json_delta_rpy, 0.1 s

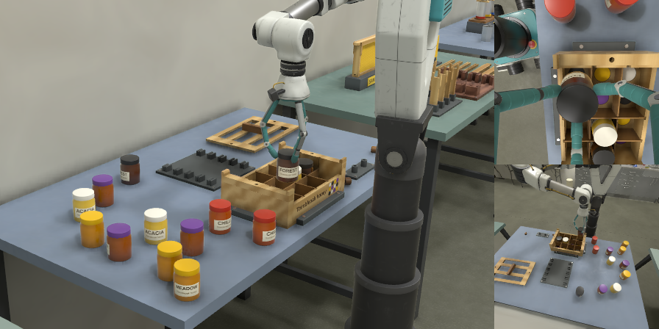R 297 -165 170, 0 0 -100, 73 -68 0, 46, tips 0 -28 199, 26 15 199, -26 16 199. Base. Camera -217 1395 800, 34 -86 -37, -92 -38 3

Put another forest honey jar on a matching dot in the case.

{"arm": {"position": {"x": -0.2, "y": -0.3, "z": -10.4}, "rotation": {"roll": -0.2, "pitch": -0.1, "yaw": 0.2}, "grip": 0.18}}
